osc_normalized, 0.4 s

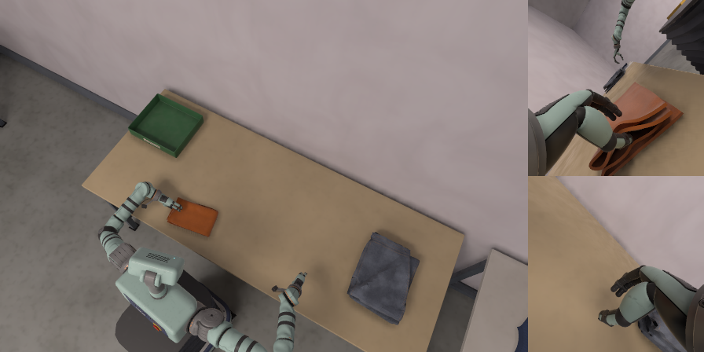R 475 -414 938, 14 0 -99, 99 1 14, 36, tips 13 15 105, 17 63 105, 4 63 105. L 408 334 838, 14 -46 -88, -26 84 -48, 34, tips 13 -16 104, 18 -61 106, 3 -64 106. Base. Camera 94 -457 2741, 36 25 -90, 60 -80 2

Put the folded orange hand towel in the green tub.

[0.000, 0.000, 0.000, 0.000, 0.000, 0.000, 0.09, 0.000, 0.000, 0.000, 0.000, 0.000, 0.000, 0.000, 0.000, 0.000, -0.006, 0.013, 0.010, 0.056, 0.009, -0.013, -0.11, -0.002, -0.014, 0.003, 0.004, -0.012, -0.001, 0.002, 0.011, 0.003, 0.000, 0.000, 0.000]
